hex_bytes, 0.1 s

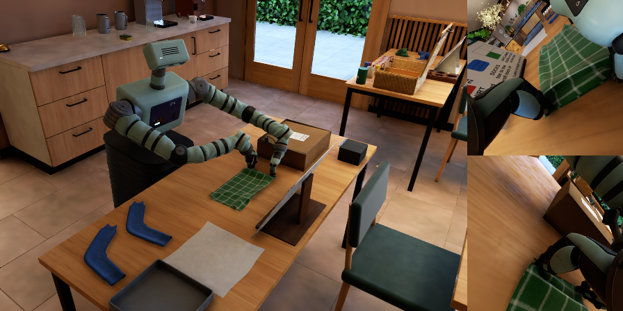R 103 957 1547, -3 100 -4, 70 5 72, 0, tips 11 40 103, 17 36 103, 3 38 105. L 206 957 1479, -4 100 -5, 28 6 96, 0, tips 12 -40 102, 18 -37 104, 4 -37 103. Base. Camera 968, 1 50 87, 100 -2 0

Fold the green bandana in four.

800800800800800800FFF800800800800800800800800800800800800800800800FFF800800800800800800800800800800800800
